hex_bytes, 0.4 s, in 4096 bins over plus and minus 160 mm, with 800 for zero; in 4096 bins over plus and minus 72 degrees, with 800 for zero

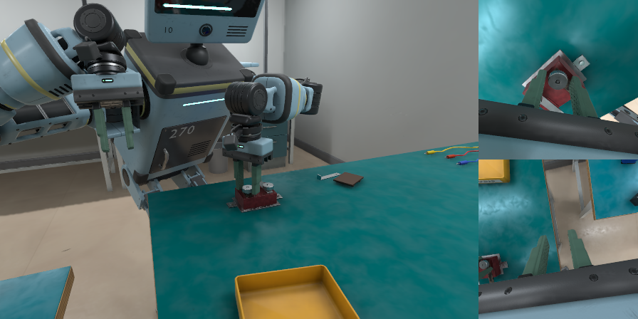R -219 139 488, 15 91 -39, -93 0 -37, 30. L 14 292 624, 0 100 0, -80 0 60, 36. Base. Camera 348, -1 34 94, 100 2 0

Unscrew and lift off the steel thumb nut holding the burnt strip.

800800800800800800BA57FF80080080180BD54AC6800800800
